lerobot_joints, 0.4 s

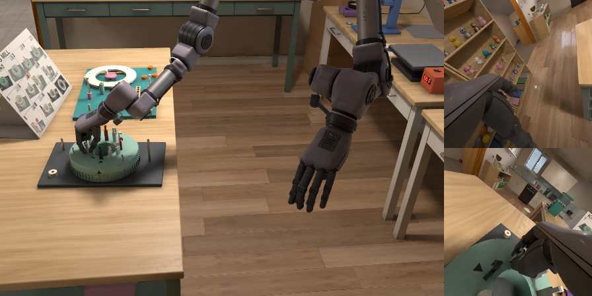R joints 23 2 42 -44 -38 72, 587 -365 82, 9 -7 -99, 73 -68 12, 0, tips 15 38 124, 21 56 125, 5 45 62, -12 43 56, -28 40 51. L joints 24 25 91 24 -78 0, 592 424 327, 0 0 -100, -100 0 0, 96, tips 15 12 123, 26 -105 124, 5 -106 125, -16 -106 122, -40 -102 103. Torso joints 787. Base. Camera 1349 760 947, -67 -51 -55, -62 78 3
{"right_j1.pos": 22.6, "right_j2.pos": 2.3, "right_j3.pos": 41.7, "right_j4.pos": -44.1, "right_j5.pos": -38.1, "right_j6.pos": 72.2, "right_grip.pos": 0, "right_thumb_x.pos": 14.6, "right_thumb_y.pos": 38.4, "right_thumb_z.pos": 124.2, "right_index_x.pos": 21.2, "right_index_y.pos": 56.3, "right_index_z.pos": 125.4, "right_middle_x.pos": 5.0, "right_middle_y.pos": 45.3, "right_middle_z.pos": 62.3, "right_ring_x.pos": -11.7, "right_ring_y.pos": 42.5, "right_ring_z.pos": 55.6, "right_little_x.pos": -27.8, "right_little_y.pos": 40.5, "right_little_z.pos": 51.2, "left_j1.pos": 24.2, "left_j2.pos": 24.6, "left_j3.pos": 90.8, "left_j4.pos": 24.5, "left_j5.pos": -78.0, "left_j6.pos": 0.4, "left_grip.pos": 100, "left_thumb_x.pos": 15.0, "left_thumb_y.pos": 12.0, "left_thumb_z.pos": 123.1, "left_index_x.pos": 25.9, "left_index_y.pos": -105.4, "left_index_z.pos": 124.4, "left_middle_x.pos": 5.0, "left_middle_y.pos": -106.2, "left_middle_z.pos": 125.3, "left_ring_x.pos": -16.1, "left_ring_y.pos": -106.3, "left_ring_z.pos": 121.7, "left_little_x.pos": -39.7, "left_little_y.pos": -102.0, "left_little_z.pos": 103.2, "t1.pos": 786.9, "forward.pos": 0.0, "left.pos": 0.0, "turn_left.pos": 0.0}

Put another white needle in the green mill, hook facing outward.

{"right_j1.pos": 22.6, "right_j2.pos": 2.3, "right_j3.pos": 41.7, "right_j4.pos": -44.2, "right_j5.pos": -38.0, "right_j6.pos": 72.3, "right_grip.pos": 5, "right_thumb_x.pos": 15.5, "right_thumb_y.pos": 32.3, "right_thumb_z.pos": 124.2, "right_index_x.pos": 22.3, "right_index_y.pos": 61.6, "right_index_z.pos": 125.3, "right_middle_x.pos": 5.0, "right_middle_y.pos": 44.8, "right_middle_z.pos": 65.3, "right_ring_x.pos": -11.7, "right_ring_y.pos": 42.0, "right_ring_z.pos": 57.1, "right_little_x.pos": -27.7, "right_little_y.pos": 39.5, "right_little_z.pos": 53.2, "left_j1.pos": 24.2, "left_j2.pos": 24.6, "left_j3.pos": 90.8, "left_j4.pos": 24.5, "left_j5.pos": -78.0, "left_j6.pos": 0.3, "left_grip.pos": 100, "left_thumb_x.pos": 15.0, "left_thumb_y.pos": 11.9, "left_thumb_z.pos": 123.1, "left_index_x.pos": 25.9, "left_index_y.pos": -105.4, "left_index_z.pos": 124.4, "left_middle_x.pos": 5.0, "left_middle_y.pos": -106.2, "left_middle_z.pos": 125.3, "left_ring_x.pos": -16.1, "left_ring_y.pos": -106.3, "left_ring_z.pos": 121.7, "left_little_x.pos": -39.7, "left_little_y.pos": -102.0, "left_little_z.pos": 103.2, "t1.pos": 786.9, "forward.pos": 0.0, "left.pos": -0.1, "turn_left.pos": 0.0}
